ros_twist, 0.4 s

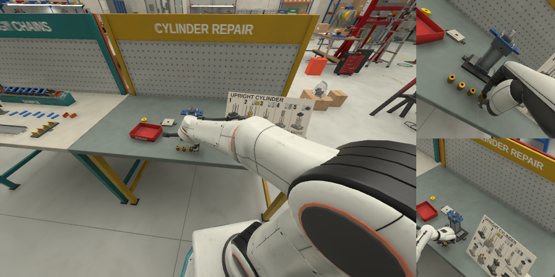R 541 120 37, 6 -1 -100, 96 -27 6, 4, tips 21 47 176, 23 81 178, 10 64 89, -14 61 79, -31 59 72. Base. Camera 22 144 589, 72 -11 -69, -16 -99 0

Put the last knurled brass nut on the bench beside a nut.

twist: {linear: {x: 0.000, y: 0.000, z: -0.024}, angular: {x: -0.01, y: 0.00, z: 0.00}}
gripper: {position: 0.000}
thumb: {thumb_x: 0.000, thumb_y: 0.000, thumb_z: 0.000}
index: {index_x: 0.000, index_y: 0.000, index_z: 0.000}
middle: {middle_x: 0.000, middle_y: 0.000, middle_z: 0.000}
ring: {ring_x: 0.000, ring_y: 0.000, ring_z: 0.000}
little: {little_x: 0.000, little_y: 0.000, little_z: 0.000}
cmd_vel: {linear: {x: 0.000, y: 0.000}, angular: {z: 0.000}}
